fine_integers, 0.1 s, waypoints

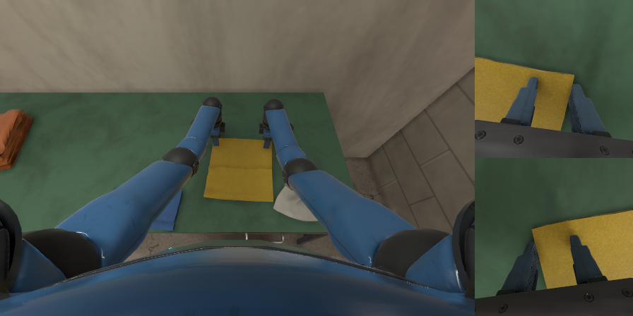R 637 -144 846, -3 0 -100, -100 7 3, 44. L 651 102 846, -3 1 -100, 100 -6 -3, 43. Base. Head 0 60. Camera 97 0 1629, 50 0 -87, 0 -100 0
63682,-14375,84583,21252,-22815,-397,4371,65084,10215,84609,-22738,-21366,233,4327,0,0,0,-9,10509

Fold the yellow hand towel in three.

63793,-15008,84065,21118,-22587,-760,4371,65310,10217,84176,-22666,-21283,566,4327,-15,42,-6,-90,10490
